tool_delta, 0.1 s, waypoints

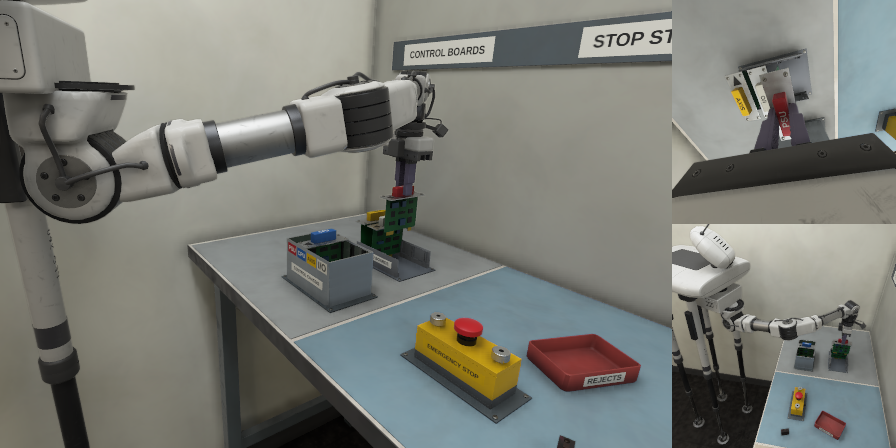R 162 206 946, -1 100 0, 58 1 -82, 15. Base. Camera 399, 1 30 95, 100 -3 0

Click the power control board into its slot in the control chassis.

R458489447500500500485 B500500500
